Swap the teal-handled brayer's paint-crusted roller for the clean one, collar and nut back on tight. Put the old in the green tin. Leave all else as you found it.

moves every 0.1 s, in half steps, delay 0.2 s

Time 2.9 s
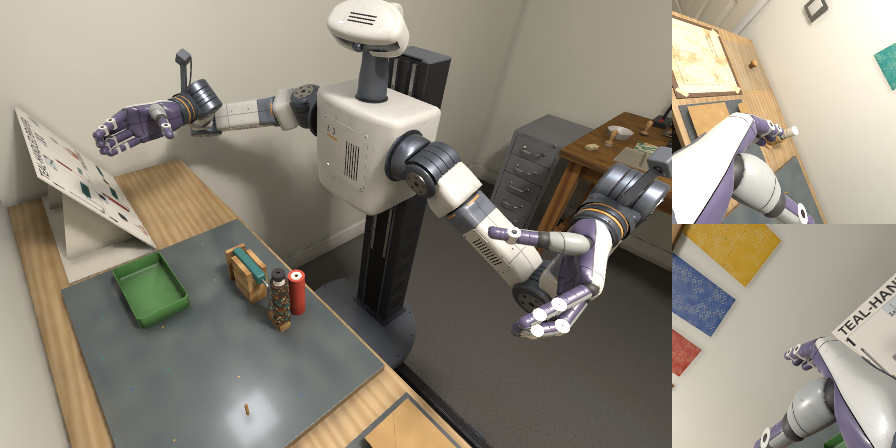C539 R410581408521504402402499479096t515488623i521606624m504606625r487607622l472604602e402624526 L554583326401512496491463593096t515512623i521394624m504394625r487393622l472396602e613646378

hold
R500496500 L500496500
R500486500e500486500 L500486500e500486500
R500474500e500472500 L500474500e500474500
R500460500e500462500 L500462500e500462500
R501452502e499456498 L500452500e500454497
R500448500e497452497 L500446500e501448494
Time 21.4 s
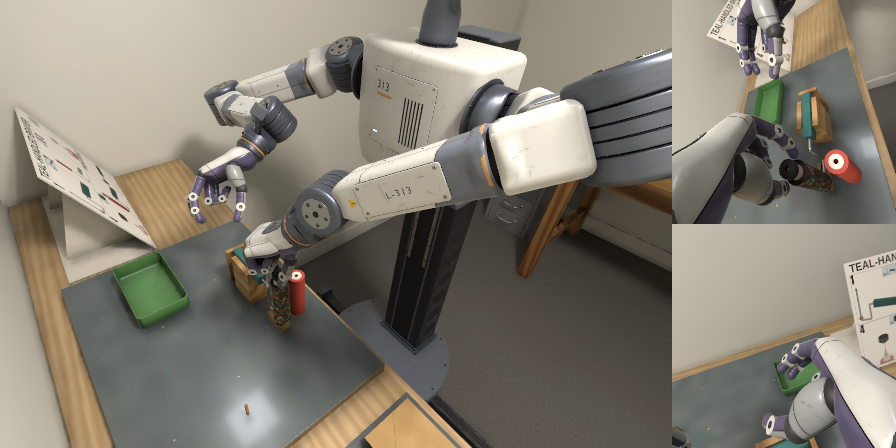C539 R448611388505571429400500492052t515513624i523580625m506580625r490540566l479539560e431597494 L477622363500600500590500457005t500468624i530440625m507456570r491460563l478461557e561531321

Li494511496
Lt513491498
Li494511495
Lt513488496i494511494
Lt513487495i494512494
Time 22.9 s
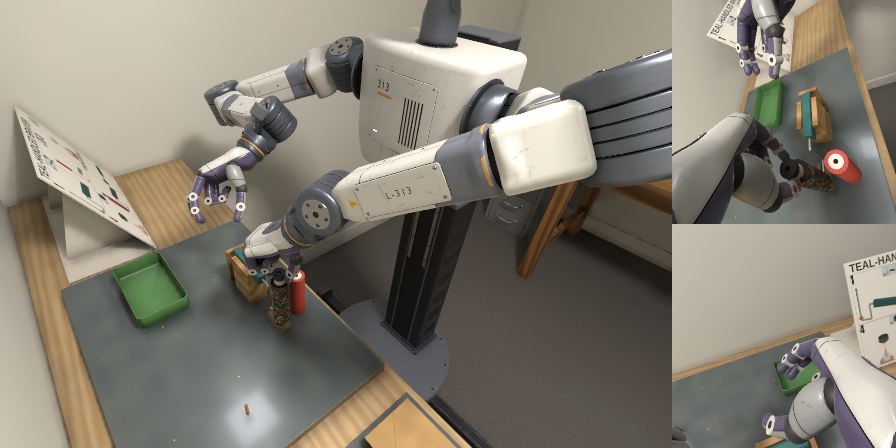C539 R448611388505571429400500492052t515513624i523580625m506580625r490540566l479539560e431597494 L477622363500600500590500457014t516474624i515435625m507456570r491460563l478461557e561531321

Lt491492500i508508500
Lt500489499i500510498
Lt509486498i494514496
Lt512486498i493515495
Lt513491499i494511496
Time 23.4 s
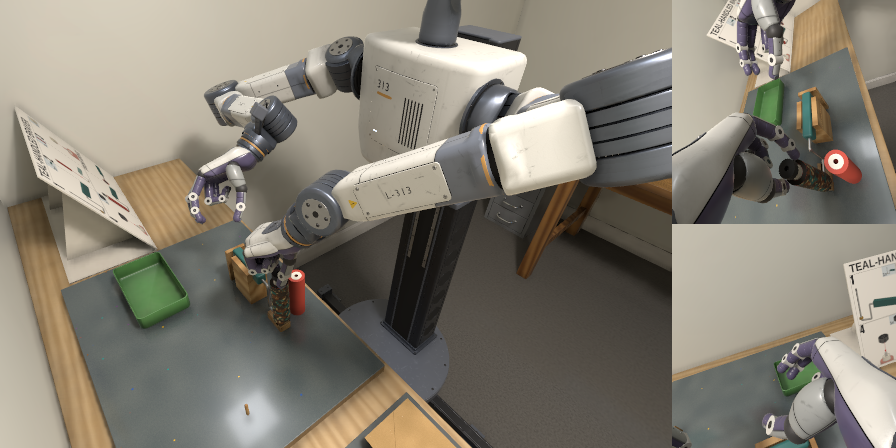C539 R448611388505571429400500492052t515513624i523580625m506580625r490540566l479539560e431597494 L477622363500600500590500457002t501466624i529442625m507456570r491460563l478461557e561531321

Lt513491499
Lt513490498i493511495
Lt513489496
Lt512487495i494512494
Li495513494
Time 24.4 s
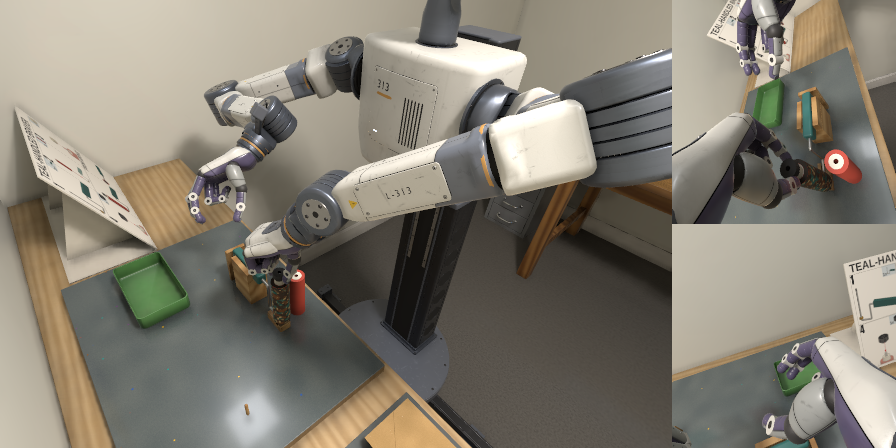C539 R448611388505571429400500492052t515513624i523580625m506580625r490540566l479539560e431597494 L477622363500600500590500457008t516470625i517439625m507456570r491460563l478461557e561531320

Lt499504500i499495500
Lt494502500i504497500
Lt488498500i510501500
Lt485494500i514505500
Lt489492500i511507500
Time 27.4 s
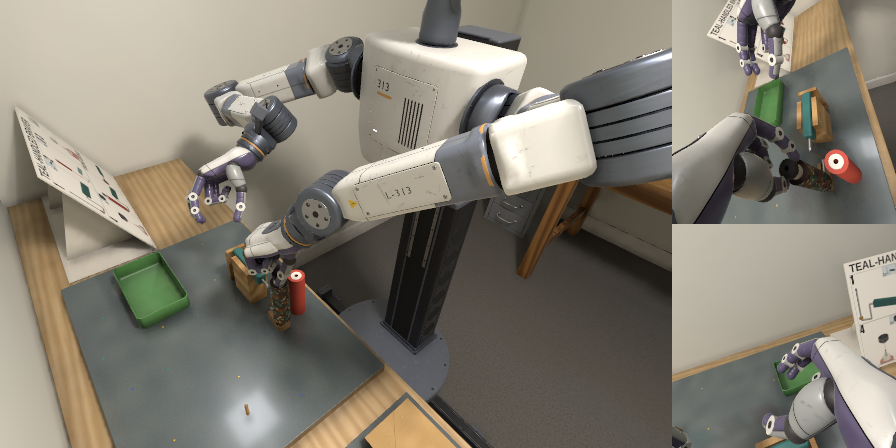C539 R448611388505571429400500492052t515513624i523580625m506580625r490540566l479539560e431597494 L477622363500600500590500457000t502464624i528443625m507456570r491460563l478461557e561531321

Lt514490497i495510495
Li494511495
Lt514488495i494512494
Lt513486495i494513494
Lt513485495
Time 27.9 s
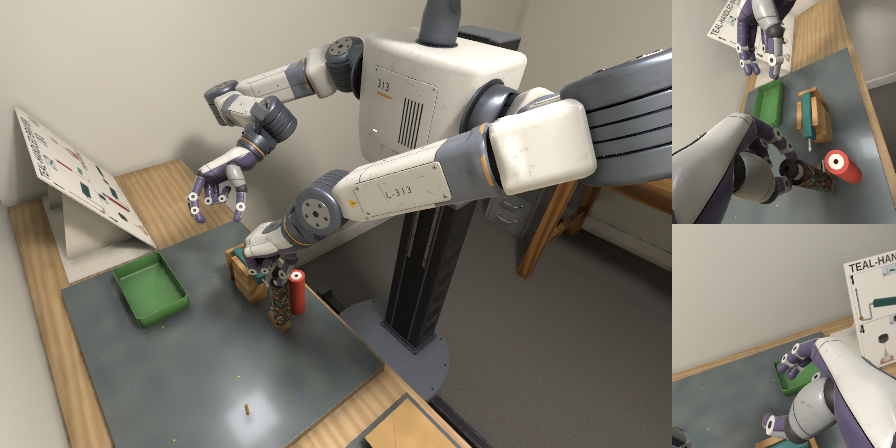C539 R448611388505571429400500492052t515513624i523580625m506580625r490540566l479539560e431597494 L477622363500600500590500457004t506467624i524441625m507456570r491460563l478461557e561531321

Lt511483495i498514495
Li500514495
Lt502501499i498497500
Lt501504499i498494500
Lt499504499i500495500
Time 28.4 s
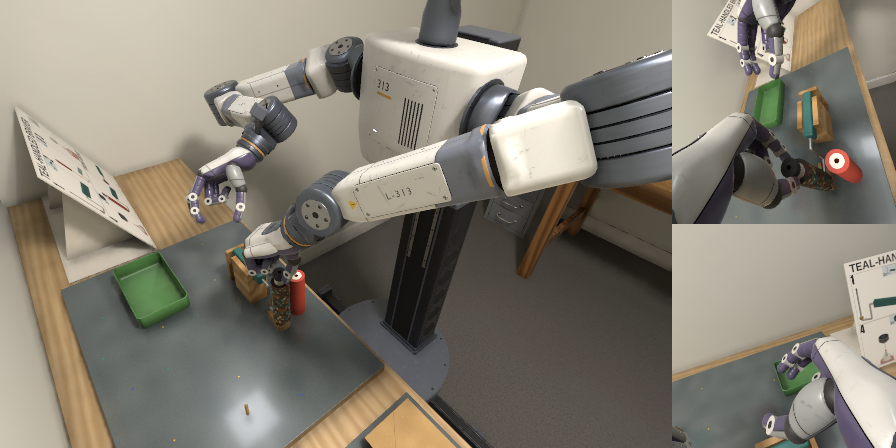C539 R448611388505571429400500492052t515513624i523580625m506580625r490540566l479539560e431597494 L477622363500600500590500457008t515470625i516439625m507456570r491460563l478461557e561531320

Lt494502500i506498500
Lt488497500i511502500
Lt485493500i514506500
Lt490492500i510507500
Lt499490500i502509499
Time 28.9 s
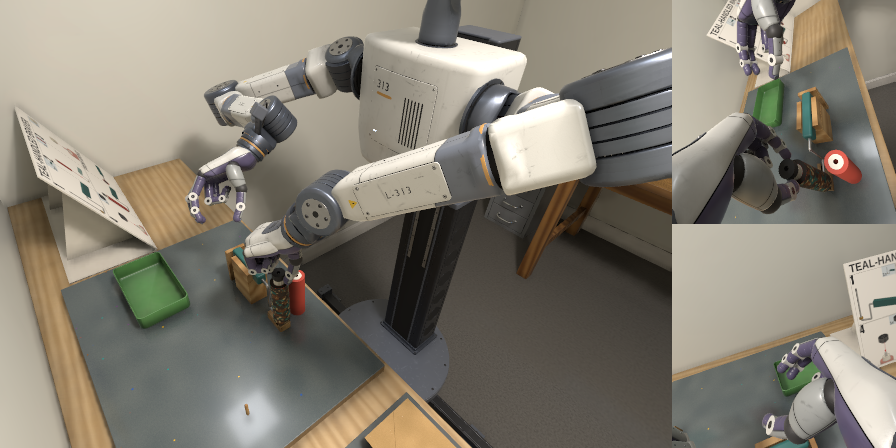C539 R448611388505571429400500492052t515513624i523580625m506580625r490540566l479539560e431597494 L477622363500600500590500457014t510474624i521434625m507456570r491460563l478461557e561531321

Lt508487499i495513497
Lt512485498i492515495
Lt513491499i494511496
Li494511496
Lt512490497i494511495
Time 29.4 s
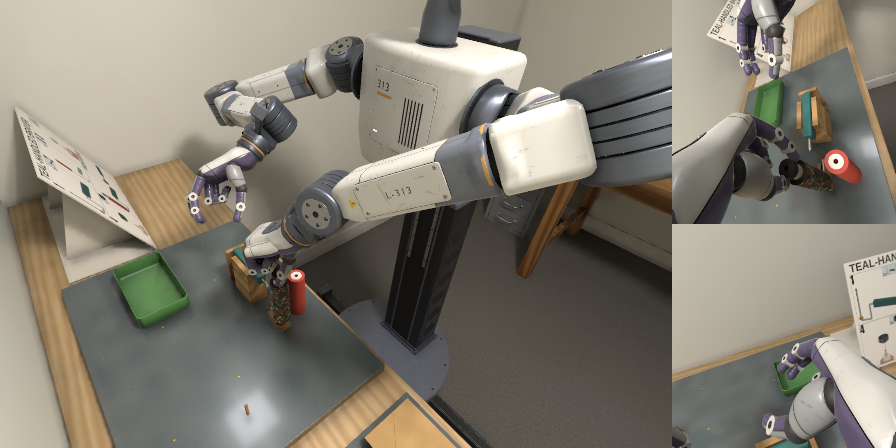C539 R448611388505571429400500492052t515513624i523580625m506580625r490540566l479539560e431597494 L477622363500600500590500457000t502464624i528443625m507456570r491460563l478461557e561531321

Lt512488496
Lt511487495i494512494
Lt511486495i495513494
Lt510484494i495514494
Li498514495
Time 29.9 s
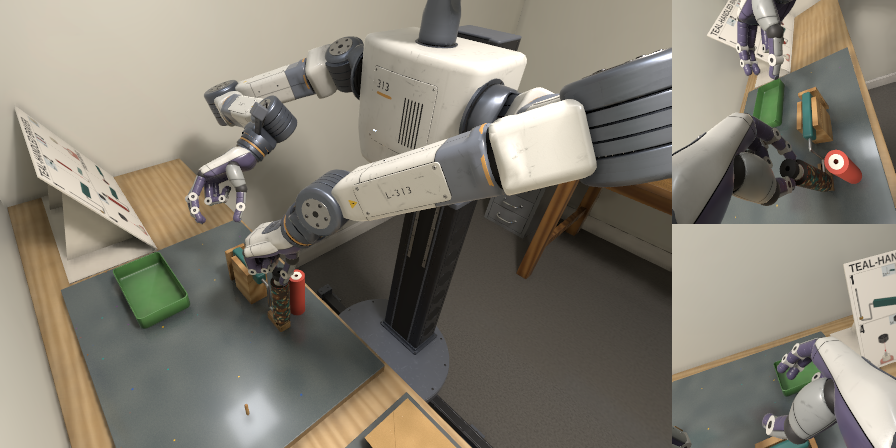C539 R448611388505571429400500492052t515513624i523580625m506580625r490540566l479539560e431597494 L477622363500600500590500457006t509469625i523440625m507456570r491460563l478461557e561531321

Lt507483494
Lt501500499i499498500
Lt500503500i499495500
Lt499504500i499495500
Lt495502500i503497500
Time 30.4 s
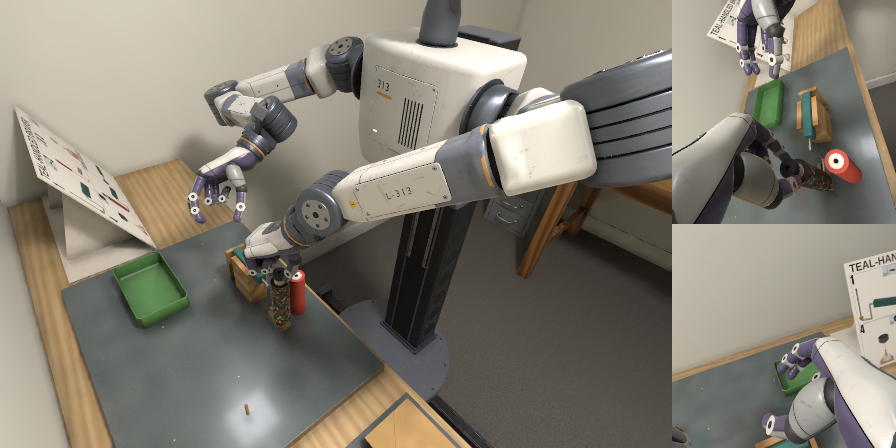C539 R448611388505571429400500492052t515513624i523580625m506580625r490540566l479539560e431597494 L477622363500600500590500457008t517471624i516439625m507456570r491460563l478461557e561531320

Lt489500500i509500500
Lt485495500i513505500
Lt487493500i512507500
Lt495491499i505508499
Lt505488499i497511498
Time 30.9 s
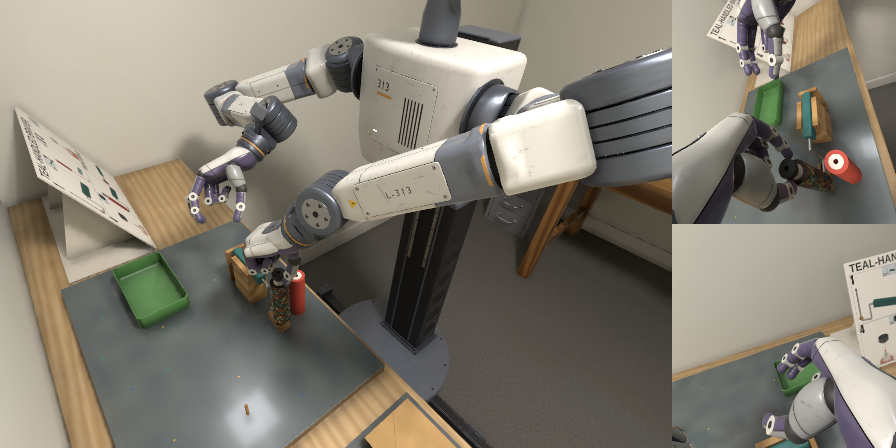C539 R448611388505571429400500492052t515513624i523580625m506580625r490540566l479539560e431597494 L477622363500600500590500457012t507473625i524435625m507456570r491460563l478461557e561531321

Lt511485498i493514496
Lt513491499
Li495510496
Lt512491498i494510495
Lt512490497i494511495
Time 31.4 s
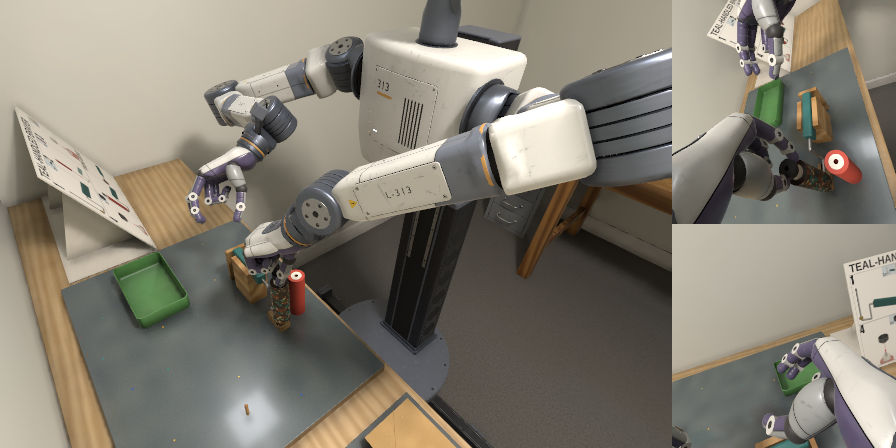C539 R448611388505571429400500492052t515513624i523580625m506580625r490540566l479539560e431597494 L477622363500600500590500457000t503464624i527444625m507456570r491460563l478461557e561531321

Lt512488496i494511494
Lt513487495i495512494
Li495513494
Lt511484495
Li498515495
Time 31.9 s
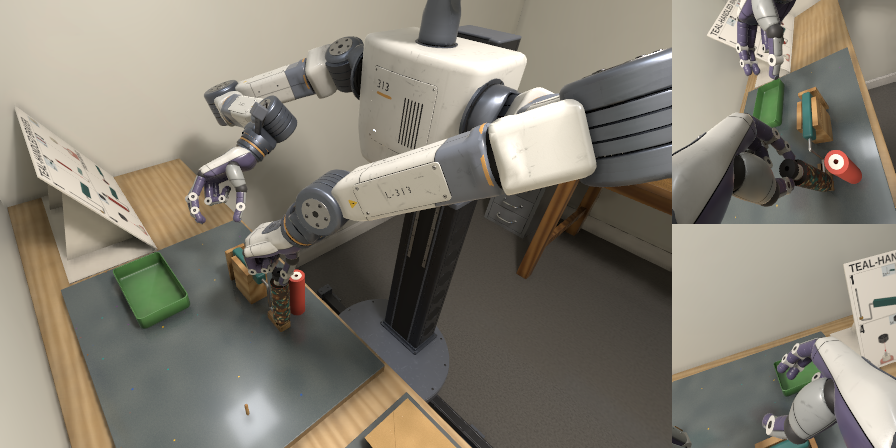C539 R448611388505571429400500492052t515513624i523580625m506580625r490540566l479539560e431597494 L477622363500600500590500457006t508469625i521440625m507456570r491460563l478461557e561531321

Lt503499499i498499500
Lt502502499i499497500
Lt502504499i500495500
Lt499503500i501496500
Lt493500500i507499500
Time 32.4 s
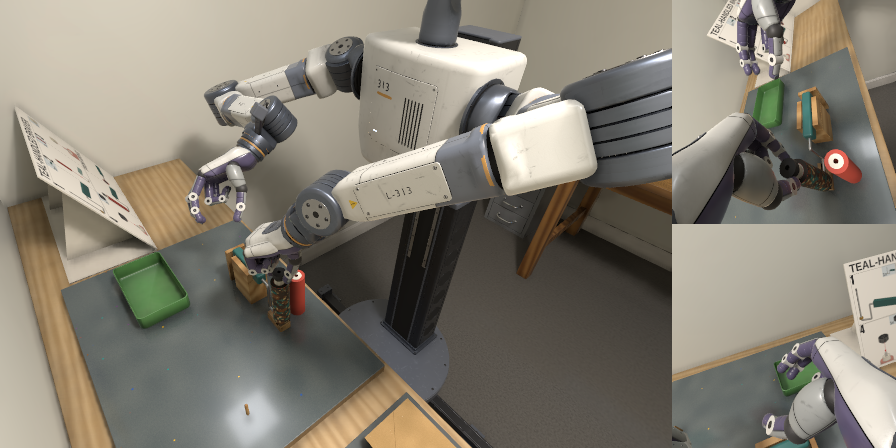C539 R448611388505571429400500492052t515513624i523580625m506580625r490540566l479539560e431597494 L477622363500600500590500457011t515472624i515437625m507456570r491460563l478461557e561531320

Lt487496500i512503500
Lt485493500i513507500
Lt491492500i508508500
Lt500490499i500510498
Lt509486498i494513496
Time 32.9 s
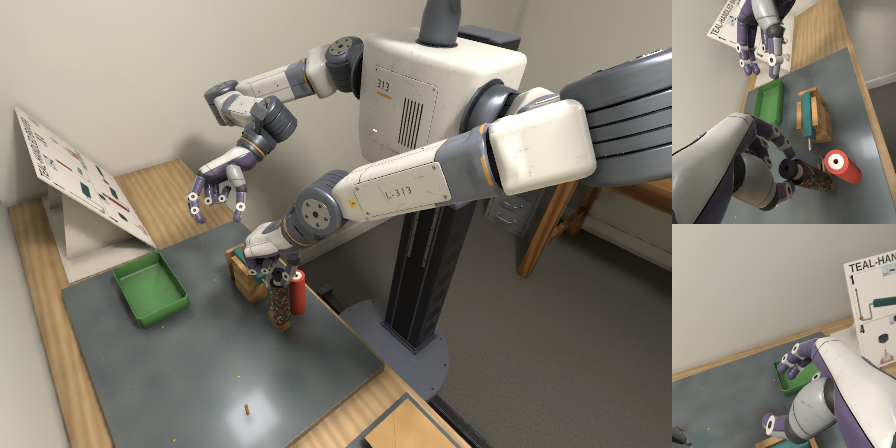C539 R448611388505571429400500492052t515513624i523580625m506580625r490540566l479539560e431597494 L477622363500600500590500457010t504471624i527437625m507456570r491460563l478461557e561531321

Lt512486498i492515495
Lt513491499i494511496
hold
Lt513490498i495511495
Lt513489497i494511495
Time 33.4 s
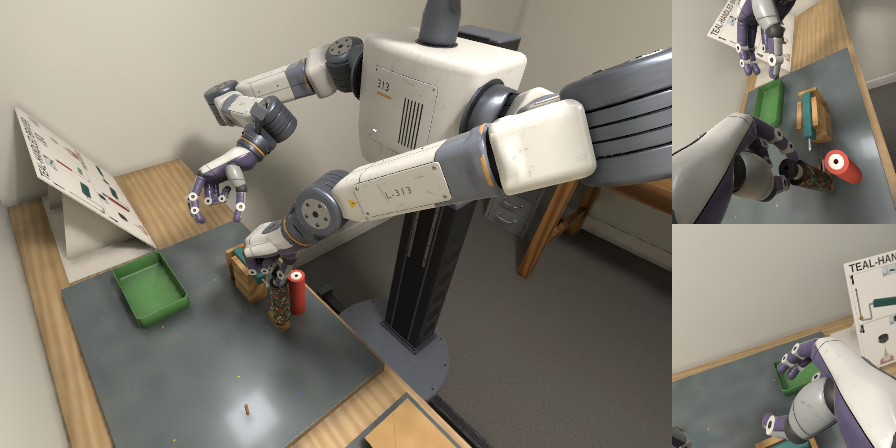C539 R448611388505571429400500492052t515513624i523580625m506580625r490540566l479539560e431597494 L477622363500600500590500457001t503465624i526443625m507456570r491460563l478461557e561531321

Lt513488496
Lt513487495i494513494
Lt512485494
Lt511484494i497515494
Li500515495
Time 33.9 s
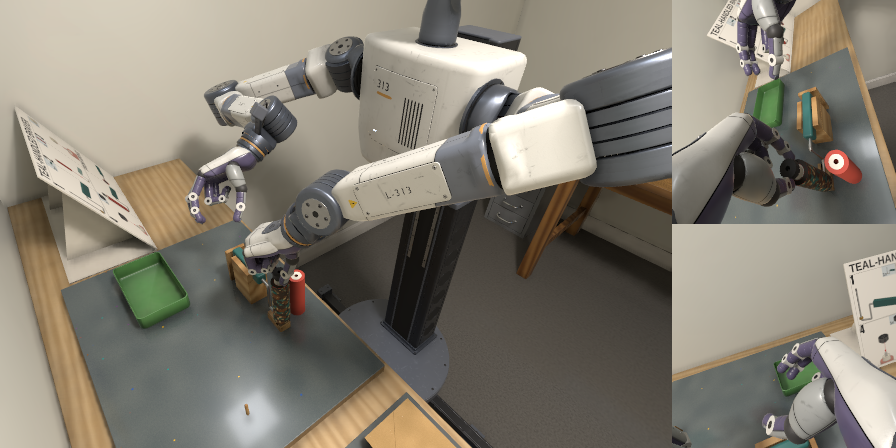C539 R448611388505571429400500492052t515513624i523580625m506580625r490540566l479539560e431597494 L477622363500600500590500457006t509469625i521439626m507456570r491460563l478461557e561531321

Lt503501500i498498500
Lt502504500i499495500
Lt500504500i499495500
Lt495502500i504497500
Lt489498500i510501500
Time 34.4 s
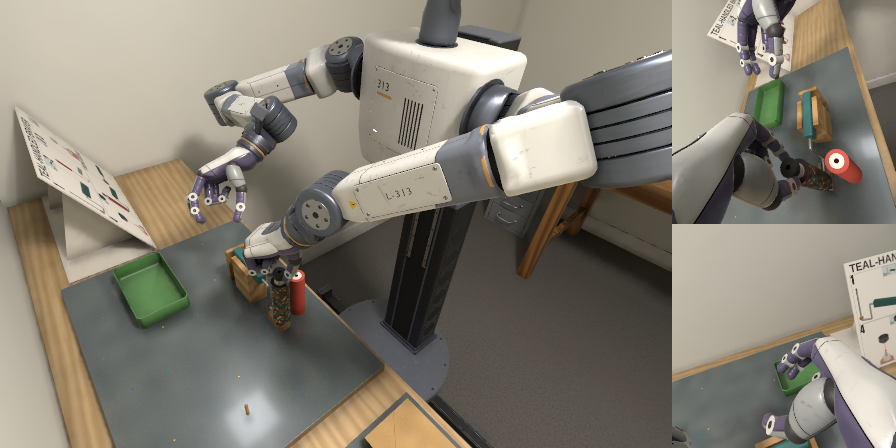C539 R448611388505571429400500492052t515513624i523580625m506580625r490540566l479539560e431597494 L477622363500600500590500457011t515472624i515437625m507456570r491460563l478461557e561531320

Lt485494500i514505500
Lt489492500i511507500
Lt497491500i504509499
Lt506488499i496512497
Lt511485498i492515495
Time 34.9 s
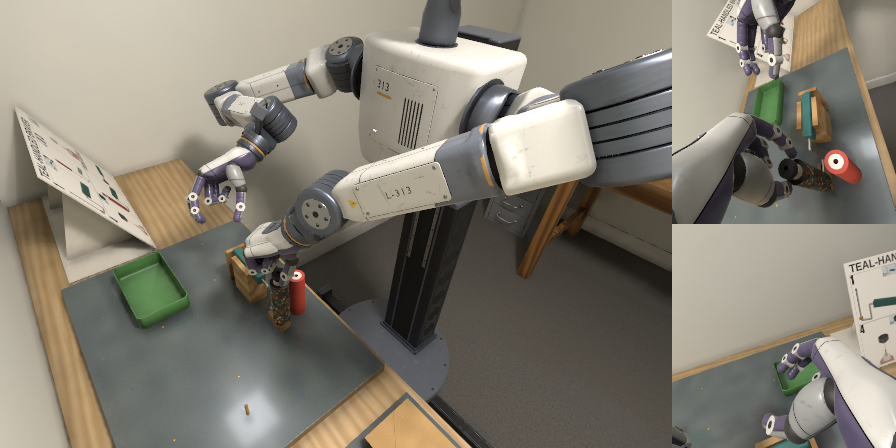C539 R448611388505571429400500492052t515513624i523580625m506580625r490540566l479539560e431597494 L477622363500600500590500457008t501470625i529438625m507456570r491460563l478461557e561531321

Lt513491499i493511496
hold
Lt513490498i495511496
Lt512488496i495511495
Lt511487495i495512494
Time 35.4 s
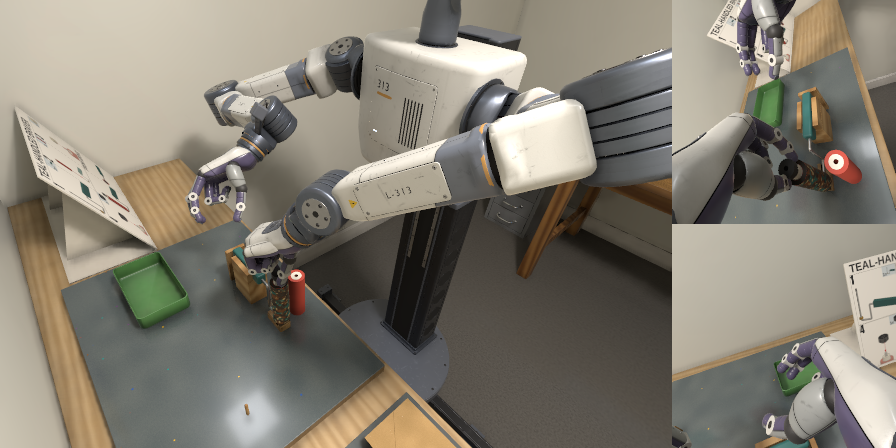C539 R448611388505571429400500492052t515513624i523580625m506580625r490540566l479539560e431597494 L477622363500600500590500457003t505467625i526442625m507456570r491460563l478461557e561531321

Lt511486495i495513494
Lt510484494i496514494
Li497514495
Lt507483494
Lt501500499i498498500
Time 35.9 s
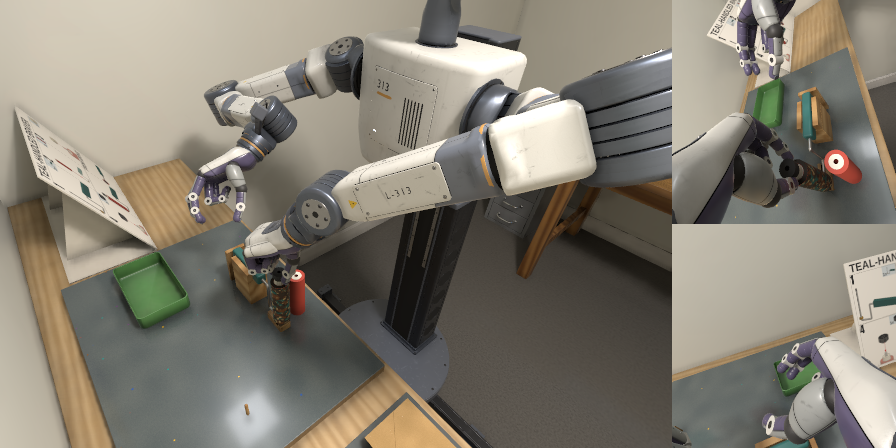C539 R448611388505571429400500492052t515513624i523580625m506580625r490540566l479539560e431597494 L477622363500600500590500457008t513470625i519439625m507456570r491460563l478461557e561531321

Lt500503499i499496500
Lt499504500i499495500
Lt497503500i502496500
Lt491500500i508499500
Lt486496500i513504500
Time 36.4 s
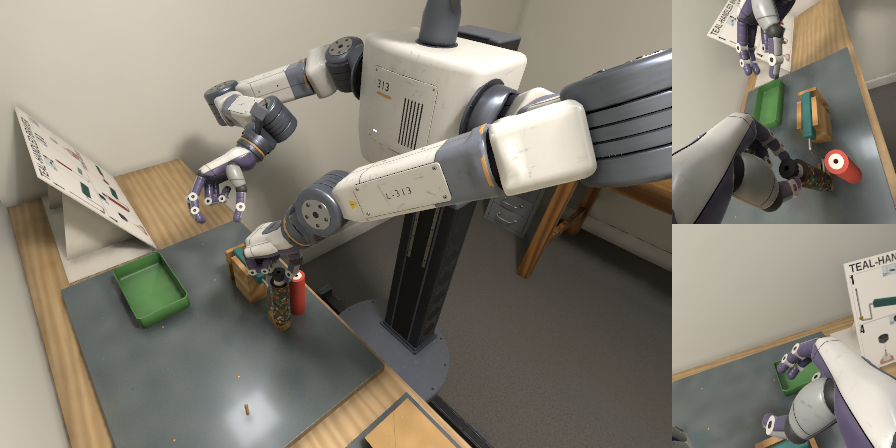C539 R448611388505571429400500492052t515513624i523580625m506580625r490540566l479539560e431597494 L477622363500600500590500457012t516473624i515436625m507456570r491460563l478461557e561531320

Lt486493500i513507500
Lt492491500i506508500
Lt502488499i498511498
Lt510485498i493514496
Lt512486498i493514495
